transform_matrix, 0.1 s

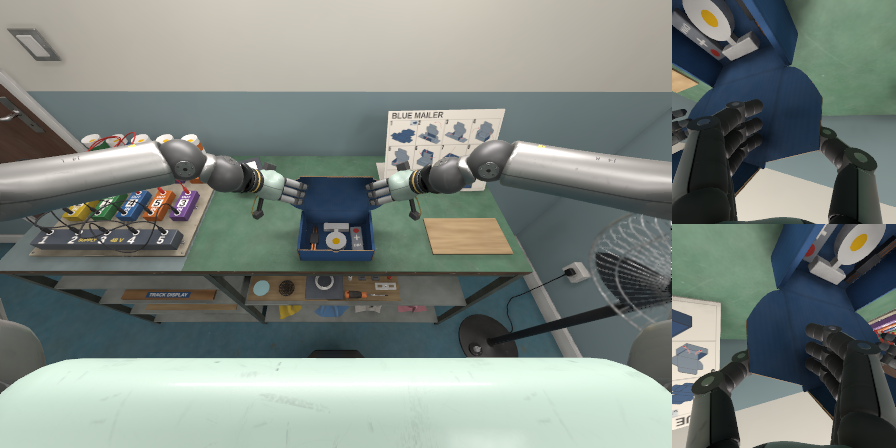R 608 -135 181, 52 45 -73, -54 83 13, 50, tips 0 -35 145, 23 33 147, 0 33 147, -23 33 146. L 611 130 180, 50 -47 -73, 56 82 -14, 50, tips 0 35 145, 23 -32 146, 0 -33 146, -23 -33 147. Base. Head 0 54. Camera 129 0 679, 58 0 -82, 0 -100 0
right matrix: -0.665 -0.540 0.517 0.608 -0.324 0.831 0.452 -0.135 -0.673 0.133 -0.727 0.181; gripper: 0.050; thumb: 0.000 -0.035 0.145; index: 0.023 0.033 0.147; middle: 0.000 0.033 0.147; ring: -0.023 0.033 0.146
left matrix: -0.659 0.558 0.505 0.611 0.336 0.819 -0.466 0.130 -0.673 -0.138 -0.727 0.180; gripper: 0.050; thumb: 0.000 0.035 0.145; index: 0.023 -0.032 0.146; middle: 0.000 -0.033 0.146; ring: -0.023 -0.033 0.147
base: 0.000 0.000 0.000
head: -0.001 0.949

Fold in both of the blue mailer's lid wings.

right matrix: -0.678 -0.429 0.597 0.603 -0.188 0.886 0.423 -0.132 -0.711 0.175 -0.681 0.183; middle: 0.000 0.033 0.146; ring: -0.023 0.032 0.146
left matrix: -0.671 0.447 0.591 0.606 0.199 0.877 -0.438 0.128 -0.714 -0.177 -0.677 0.182; index: 0.023 -0.033 0.146; middle: 0.000 -0.032 0.146; ring: -0.023 -0.032 0.147
